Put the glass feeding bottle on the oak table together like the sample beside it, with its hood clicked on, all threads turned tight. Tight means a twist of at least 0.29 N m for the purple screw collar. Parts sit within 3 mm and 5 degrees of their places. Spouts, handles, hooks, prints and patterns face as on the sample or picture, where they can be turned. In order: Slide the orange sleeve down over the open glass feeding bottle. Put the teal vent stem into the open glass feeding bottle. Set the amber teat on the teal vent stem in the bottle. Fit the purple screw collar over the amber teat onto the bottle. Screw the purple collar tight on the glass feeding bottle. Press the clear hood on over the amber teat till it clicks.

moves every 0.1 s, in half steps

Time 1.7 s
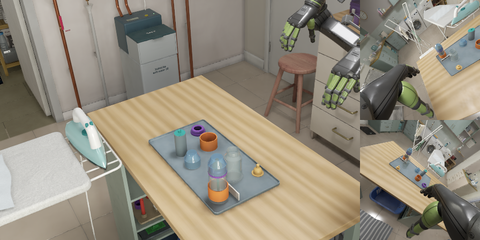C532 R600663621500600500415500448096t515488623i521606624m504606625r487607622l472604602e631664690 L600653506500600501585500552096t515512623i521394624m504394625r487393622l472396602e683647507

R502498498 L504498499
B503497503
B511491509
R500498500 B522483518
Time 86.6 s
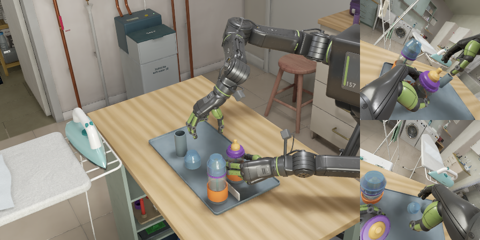C532 R507698539501600500402501481069t515505625i524589625m507589626r490540566l479539559e541646619 L528720524447534578583500556049t516488624i523425626m507424626r490457556l478458551e650706495

R461536525499462502500
R463536525500462500500
R466540524500464500500
R467542521500462500500
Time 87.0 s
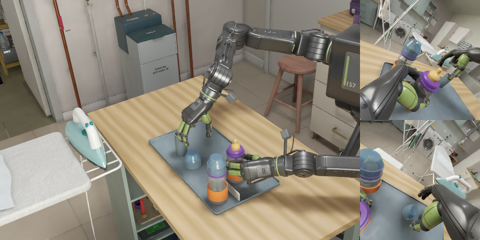C532 R498708544501600500411501454069t515505625i524589625m507589626r490540566l479539559e539653629 L528720524447534578583500556049t516488624i523425626m507424626r490457556l478458551e650706495

R472542519500464500500
R479540513499470502500
R490534509499476502500
R496522505500484500500
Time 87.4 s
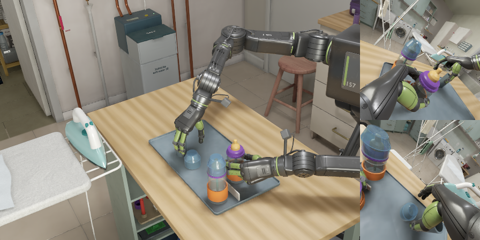C532 R493716547501600500423501436069t515505625i524589625m507589626r490540566l479539559e538659634 L528720524447534578583500556049t516488624i523425626m507424626r490457556l478458551e650706495

R501510503500492500500
hold
hold
Lt502459488
hold
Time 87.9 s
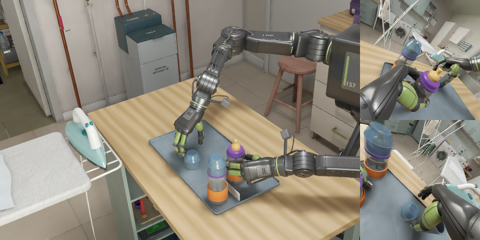C532 R493717547501600500424501435069t515505625i524589625m507589626r490540566l479539559e538660635 L528720524447534578583500556049t515488624i523425626m507424626r490457556l478458551e650706495

hold
R503516499498500499500
R503536499496500500500
R502546501e498514495
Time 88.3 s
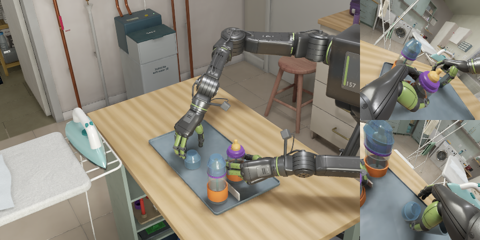C532 R493721547501600499424500435069t515505625i524589625m507589626r490540566l479539559e538662635 L528720524447534578583500556049t515488624i523425626m507424626r490457556l478458551e650706495

R504546500
R503534499
R503522499
hold
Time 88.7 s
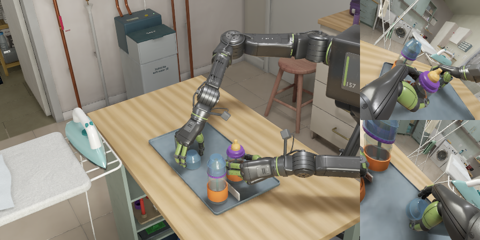C532 R493730546501600498424500435069t515505625i524589625m507589626r490540566l479539559e538665634 L528720524447534578583500556049t515488624i523425626m507424626r490457556l478458551e650706495

R504500502
hold
hold
hold
Rt500503500i500495500m500495500
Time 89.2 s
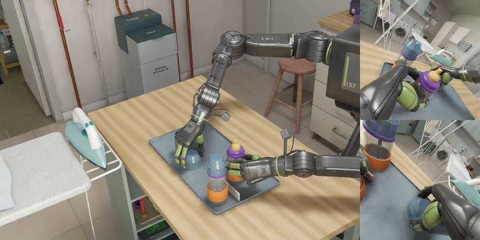C532 R493730547501600498424499435069t515505625i524588625m507589626r490540566l479539559e538665634 L528720524447534578583500556049t515488624i523425626m507424626r490457556l478458551e650706495

R500498500
Ri500495500m500495500
Rt500503500i500495500m500495500
Ri500495500m500495500
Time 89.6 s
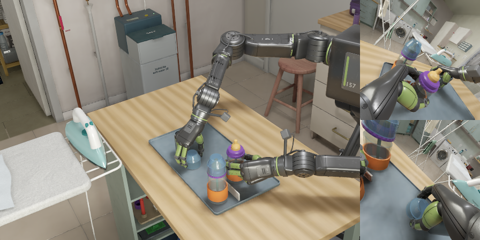C532 R493730547501600498424499435058t515508625i524582625m507582626r490540566l479539559e537665634 L528720524447534578583500556049t515488624i523425626m507424626r490457556l478458551e650706495

Rt500503500i500495500m500494500
Rt500503500i500495500m500494500
R504492500t500499500i500495500m500494500
R504474500i500499500m500499500
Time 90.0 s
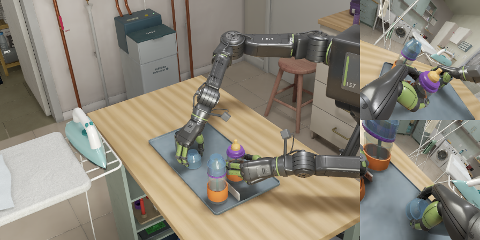C532 R493730547501600498424500435054t515508625i524576625m507576626r490540566l479539559e537665634 L528720524447534578583500556049t515488624i523425626m507424626r490457556l478458551e650706495

R503454499t500506500i500499500m500498499r500500499
R509430495t500512499i500499499m500498498r500500497l501501498
R519414491t500514499i499496499m499496498
R529406484t501511499i499495499m499495499r500500497l501501497e505458493
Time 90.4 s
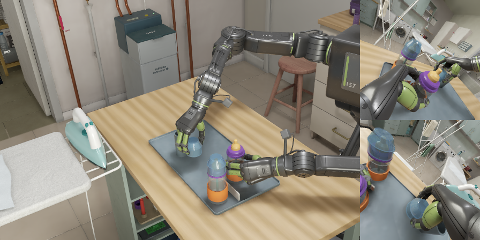C532 R496714545501600498424499435051t515511625i524577625m506577625r490540563l479540558e538660635 L528720524447534578583500556049t515488624i523425626m507424626r490457556l478458551e650706495

R540408478t501511499i499492499m500492499r500500497
R549414471m500492499l500500498
R557422468t500511499r500500497l500500498
R566430463t500512499l500500498
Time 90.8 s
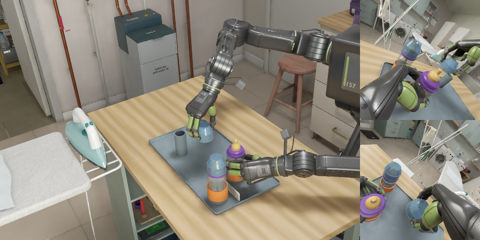C532 R506696539500600498424499435049t515511624i523575625m506575625r490540560l479540555e539652632 L528720524447534578583500556049t515488624i523425626m507424626r490457556l478458551e650706495

R572438459500502500500i500494500r500500497l500501498
R577450457e509464463
R578460455r500501498l500501498e511466459
R569480460e509476463 Lt504459489m499521493
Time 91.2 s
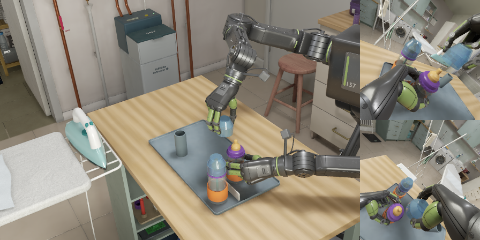C532 R523687530500600499424499435049t515511624i524575626m506575625r491541558l479541553e541644625 L528720524447534578583500556049t515488624i523425626m507424626r490457556l478458551e650706495

R557498468
R537510481r499501499l500501499
R518514493
hold
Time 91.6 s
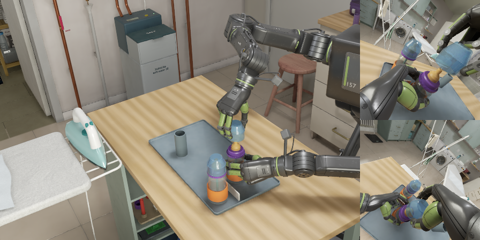C532 R529689526500600499424500435049t515511624i524575626m506575625r490542557l478542551e542643620 L528720524447534578583500556049t515488624i523425626m507424626r490457556l478458551e650706495

R502500501r500501499l500500499
hold
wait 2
R502514501496500498500
R502530501494500498500
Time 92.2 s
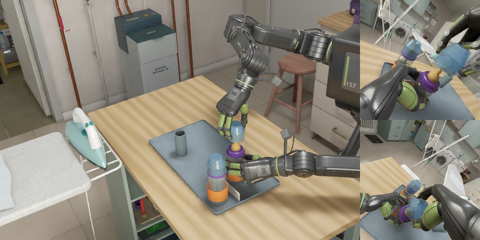C532 R529691526501600498424499435049t515511624i524575626m506575625r490542556l478542551e542644620 L528720524447534578583500556049t515488624i523425626m506424626r490457556l478458551e650706495

R502542501496498498500
R503544499
R502536501498500499500
R504524502
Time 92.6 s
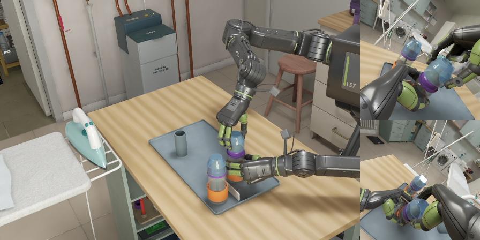C532 R529700526502600496424499435050t515510624i524575626m506576625r490542556l478542551e540649621 L528720524447534578583500556049t515488624i523425626m506424626r490457556l478458551e650706495

R504518502
R503514499
R503508499
hold
